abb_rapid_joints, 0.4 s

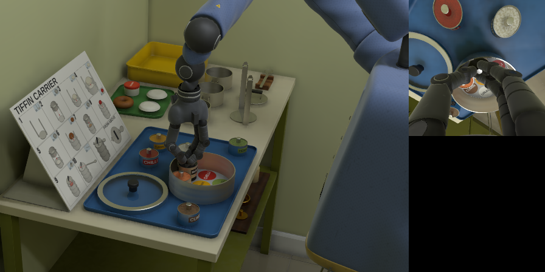R joints 119 19 -112 123 -65 17 -45, 581 15 76, -1 0 -100, -54 -84 1, 0, tips 0 -11 177, 15 10 178, -15 9 178. Torso joints 556. Camera -228 1413 1011, 42 -77 -47, -86 -50 6
MoveAbsJ [119.1,18.8,-111.9,123.3,-65.4,16.9,-44.8], vmax, fine, tool0;
g_MoveTo 0.0;
Set_thumb [0.0,-11.2,176.6];
Set_index [15.2,9.6,178.2];
Set_middle [-15.2,8.8,178.4];
Set_torso [555.7];

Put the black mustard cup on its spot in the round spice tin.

MoveAbsJ [118.0,18.7,-112.3,123.3,-65.2,15.5,-44.8], vmax, fine, tool0;
Set_thumb [0.0,-8.1,175.4];
Set_index [15.2,6.9,177.3];
Set_middle [-15.2,6.1,177.4];
